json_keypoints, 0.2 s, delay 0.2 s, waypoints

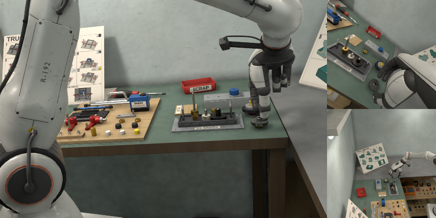R 520 -368 59, 2 0 -100, 98 19 2, 47, tips 22 32 176, 33 101 178, 9 100 178, -14 57 93, -30 56 84. Base. Camera -377 -433 400, 88 33 -34, 32 -94 -11
{"arm": {"points": [517.9, -367.9, 178.9, 487.3, -374.5, 58.4, 552.9, -361.5, 59.5], "thumb": [21.6, 32.0, 176.5], "index": [33.5, 100.8, 177.8], "middle": [8.9, 99.7, 177.7], "ring": [-13.8, 57.2, 93.0], "little": [-30.1, 55.6, 83.7]}, "base": [0.0, 0.0, 0.000]}

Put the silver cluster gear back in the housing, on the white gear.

{"arm": {"points": [517.8, -367.2, 179.5, 486.1, -374.2, 58.9, 553.7, -361.0, 60.1], "thumb": [21.6, 30.8, 176.8], "index": [33.5, 101.6, 178.4], "middle": [9.0, 101.8, 178.2], "ring": [-13.9, 57.3, 93.3], "little": [-30.3, 55.1, 84.9]}}
